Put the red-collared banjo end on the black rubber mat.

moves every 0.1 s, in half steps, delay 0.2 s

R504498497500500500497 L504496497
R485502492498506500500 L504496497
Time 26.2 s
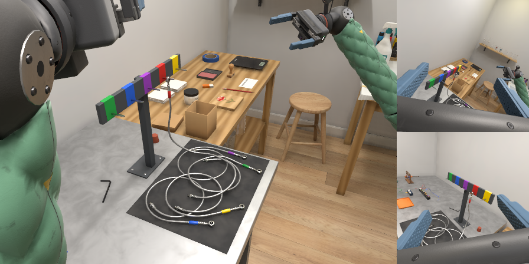C534 R560563479407507463464461584110e683639433 L466515341498507600599486503110e462633263

R453514485492514499489
R425524475488520498500
R408530467485526496483
R399532463483528496500e452526475
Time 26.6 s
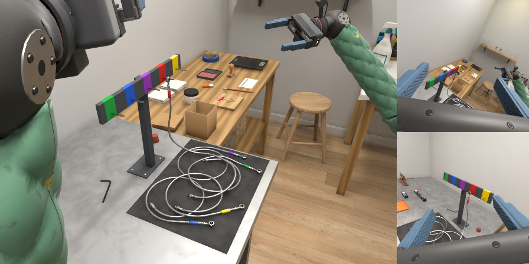C534 R550566476404506471471466589096e680642431 L466515341498507600599486503110e462633263

R397532461483530496483e443526472
R397534461481530497500e439522473
R397534461481532497486e433520470
R395536463483532496500e422520463
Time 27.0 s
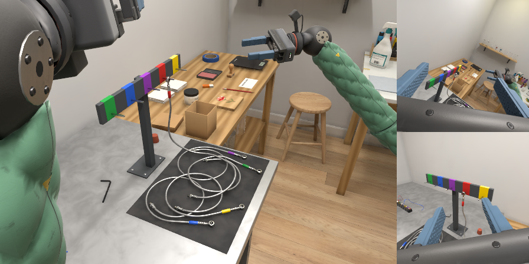C534 R530573469401507489488477596062e673646428 L466515341498507600599486503110e462633263

R393538464483530496496e408522455 L504496499
R399540471481530497500e401524446
R406544480483530496500e400522438
R419542488485526496500e410516439
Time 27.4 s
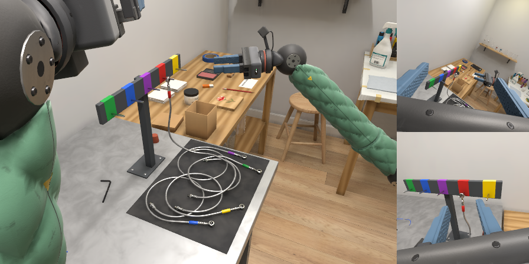C534 R504583461401510512512492599044e653652417 L466515341498507600599486503110e462633263

R439536499490520498500e428510450
R464524503494514499500
R490510503496506499500 L506496499
R502498502
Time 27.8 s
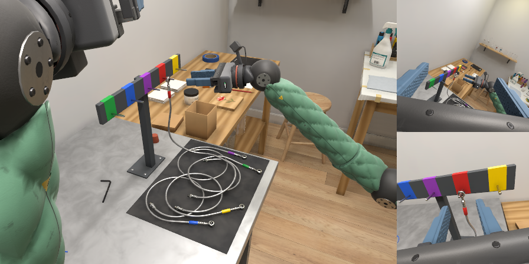C534 R490591460404513525525499597044e640655408 L466515341498507600599486503110e462633263

hold
hold
R502496498
hold
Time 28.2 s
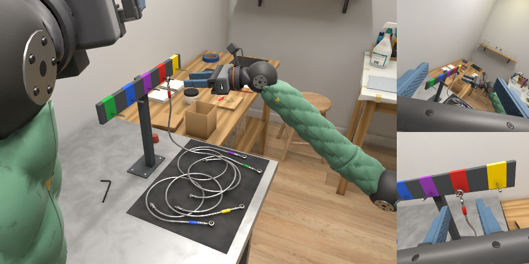C534 R490591461405514526527500596044e638656407 L466515341498507600599486503110e462633263

R504494497
R506492497 L504496497
hold
hold
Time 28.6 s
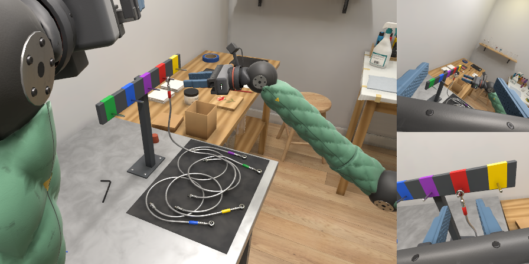C534 R490591460405514526527500596044e638656407 L466515341498507600599486503110e462633263

hold
R488516500500500500495
R470536503500500500489
R458548504
R453548507500500502488
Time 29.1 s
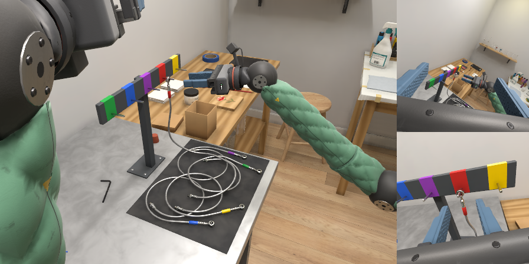C534 R489592461405514526527500596044e637656406 L466515341498507600599486503110e462633263

R455538509
R463522508
R472510504
R481504505
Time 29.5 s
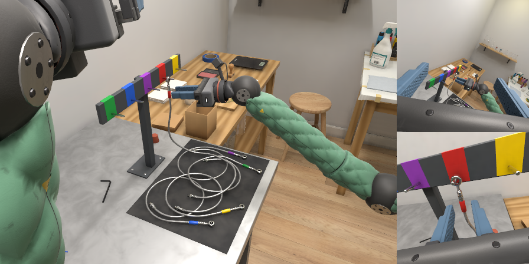C534 R477603463404513526527500596029e632654403 L466515341498507600599486503110e462633263

R490500501
R500498500500500500497 L504496499
R504496497500500500497
R504496497500500500471
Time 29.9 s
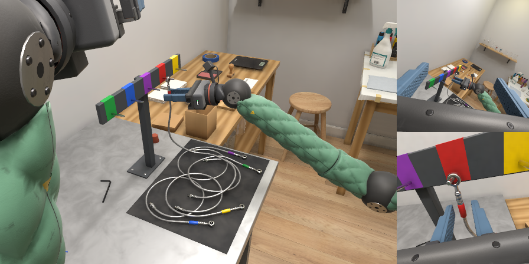C534 R473605464404514526527500596029e630653403 L466515341498507600599486503110e462633263

hold
hold
R502496500
hold
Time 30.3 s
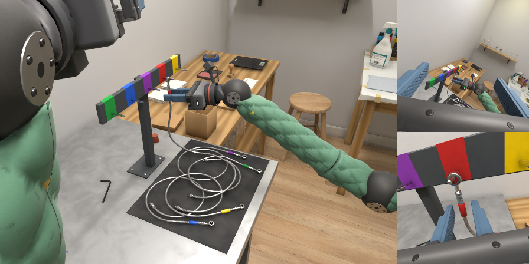C534 R473605463404514526527500596029e630653403 L466515341498507600599486503110e462633263

hold
hold
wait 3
R513492492
R525490488
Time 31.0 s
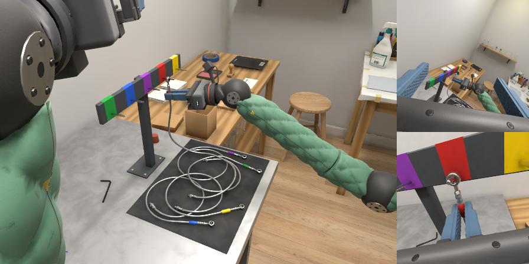C534 R473605464404514526527500596009e629653403 L466515341498507600599486503110e462633263

R532492485
R535492480502500500500
R540500472507500495500
R543510463512500488500
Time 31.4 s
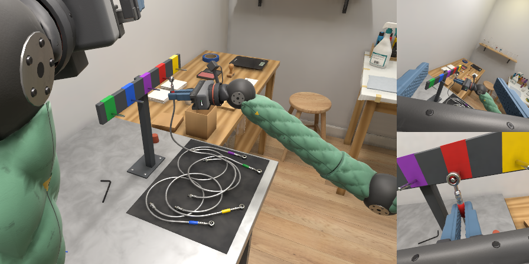C534 R477604462405514526527500596009e632656403 L466515341498507600599486503110e462633263

R532522455528496473500
R519534451544492459500
R509542450551486452500
R503546453553482448500
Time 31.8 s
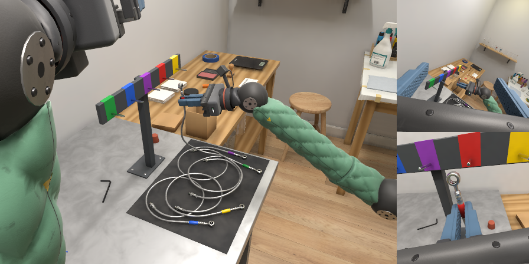C534 R484607454406521528525486596009e639660404 L466515341498507600599486503110e462633263

R501546455552478446500
R500546458550474444500
R498546460546470444500e483420547
R498546458546466444500e471418539
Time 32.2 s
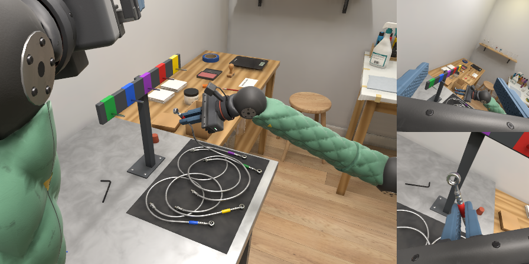C534 R485618444415544530500444583009e645648417 L466515341498507600599486503110e462633263

R498548458542462445500e466420529
R496548462540460443500e457418523
R496550462536456444500e449422514
R497550464530454445500e446428504
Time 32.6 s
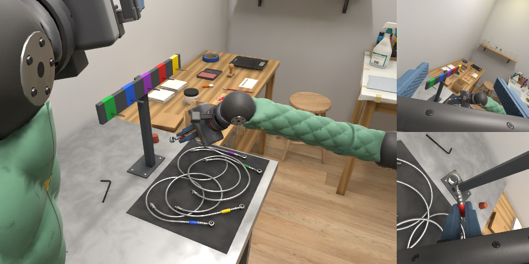C534 R483631434433568530449429549009e640627428 L466515341498507600599486503110e462633263

R497550464528450445500e441434495
R499552466524448448500e439444487
R499560466519448451500e436460477
R499568470515452453500
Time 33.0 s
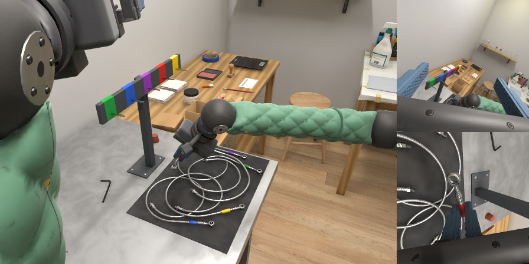C534 R482643427455585528413451509009e630613428 L466515341498507600599486503110e462633263

R500568476510468470500
R502558486504486487500
R505544491
R503526495 L506494499
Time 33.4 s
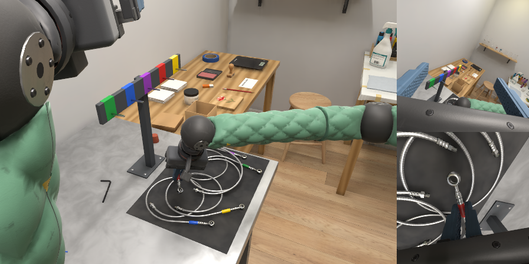C534 R481658421472593526405477478009e623610425 L466515341498507600599486503110e462633263

R504512497
L504496497
hold
hold
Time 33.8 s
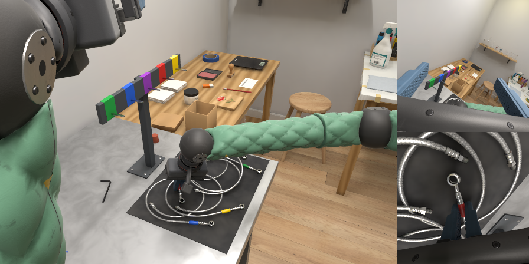C534 R482664420473593525405478477009e623612424 L466515341498507600599486503110e462633263

hold
R502496500500498500500
R502496500500498500515
R502496498500500500500
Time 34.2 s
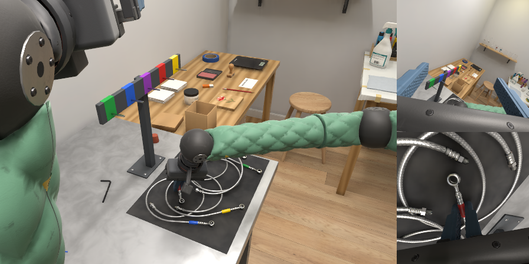C534 R481664420473593525405478477009e623612424 L466515341498507600599486503110e462633263

hold
hold
R507482495
R515458490
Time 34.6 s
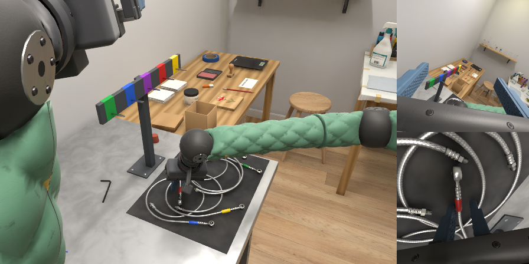C534 R481664420473593525405478477024e622612424 L466515341498507600599486503110e462633263

R522432483500500500516e501484506
R527416478
R529410475498500500540
R527410476
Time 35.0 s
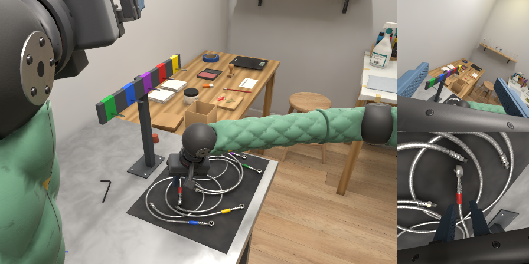C534 R484654418473593525405478477024e625608427 L466515341498507600599486503110e462633263

R525420480500500500521
R520434485500500500500e496482503
R515458490
R507480493
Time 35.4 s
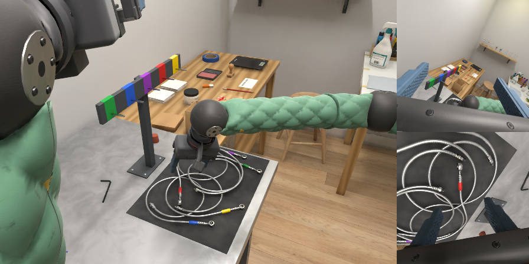C534 R490637413472593525405478477070e627601430 L466515341498507600599486503110e462633263

hold
hold
hold
hold
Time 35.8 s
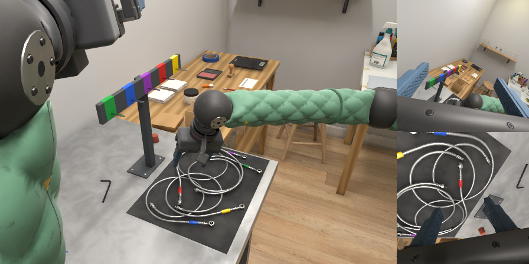C534 R491633412472593524405478477070e627600431 L466515341498507600599486503110e462633263

hold
hold
hold
hold
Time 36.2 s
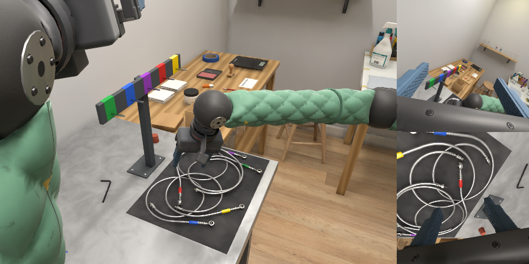C534 R491633412472593524405478477070e627600431 L466515341498507600599486503110e462633263

hold
hold
hold
hold
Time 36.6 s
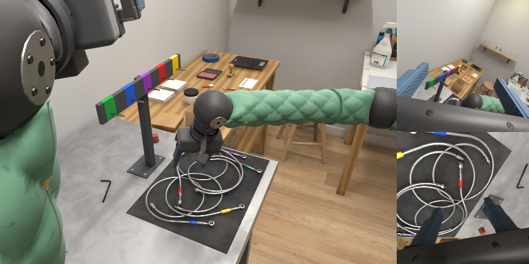C534 R491633412472593524405478477070e627600431 L466515341498507600599486503110e462633263

done
